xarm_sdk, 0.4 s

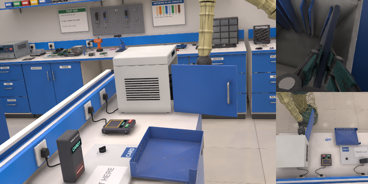R 692 -598 172, 64 -62 -46, 69 72 -1, 12. Camera 1772 966 690, -47 -84 -28, -86 51 -9
arm.set_servo_cartesian([691.8, -598.0, 172.4, -178.7, 62.6, 137.4])
arm.set_gripper_position(90)

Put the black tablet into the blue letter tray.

arm.set_servo_cartesian([631.0, -522.9, 205.5, -178.4, 60.4, 131.0])
arm.set_gripper_position(3)
